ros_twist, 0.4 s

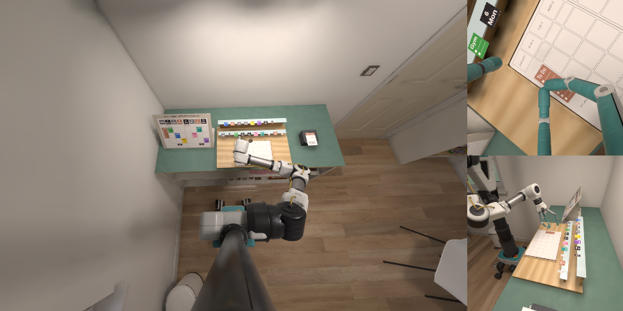R 533 -59 97, 36 1 -93, -93 -1 -36, 40, tips 0 -68 198, 5 2 199, -5 1 198. Base. Camera 34 -8 1194, 38 -1 -93, -2 -100 0

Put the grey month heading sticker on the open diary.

twist: {linear: {x: 0.121, y: -0.006, z: 0.028}, angular: {x: 0.01, y: -0.69, z: -0.01}}
gripper: {position: 0.037}
thumb: {thumb_x: 0.000, thumb_y: 0.000, thumb_z: 0.000}
index: {index_x: 0.000, index_y: 0.000, index_z: 0.000}
middle: {middle_x: 0.000, middle_y: 0.000, middle_z: 0.000}
cmd_vel: {linear: {x: 0.000, y: 0.000}, angular: {z: 0.000}}
